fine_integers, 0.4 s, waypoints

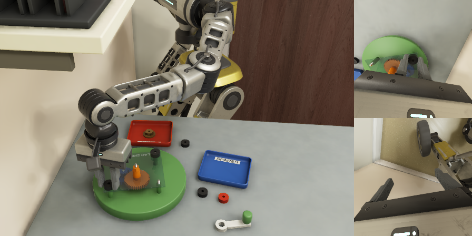R 42 -272 459, 0 0 -100, 0 100 0, 110. L 521 519 915, 0 0 -100, 74 -67 0, 24. Base. Camera 661 1136 1532, -37 -73 -58, -89 45 0
4188,-27158,45897,-11,-31415,-29,11000,52050,51937,91522,-28670,-12789,25,2413,0,0,0

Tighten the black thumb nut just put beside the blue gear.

4281,-27141,45881,-94,-31444,-22,11000,52074,52016,91574,-28754,-12581,28,3913,-34,0,0
